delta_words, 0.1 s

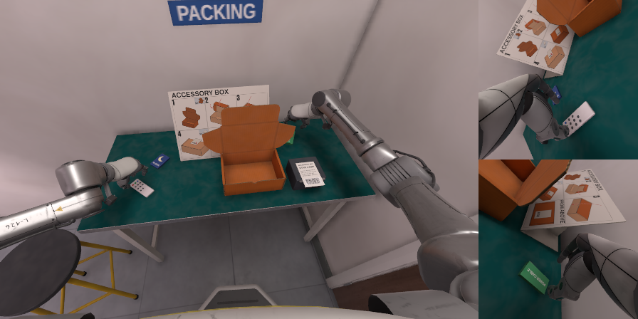R 257 576 687, 8 93 36, -95 -3 30, 35, tips 13 15 134, 16 86 135, 6 47 81, -11 43 71. L -389 595 397, -25 95 20, -55 3 -83, 34, tips 13 -16 134, 16 -85 135, 6 -47 81, -11 -43 72. Base. Head -3 50. Camera 675, 0 77 64, 100 0 0

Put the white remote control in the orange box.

R right 0 open 1t500500500i500500500m500500500r500500500 L left 4 down 36 away 2 tipaway 0 close 1t500500500m500500500r500499499 B500500500 E499500
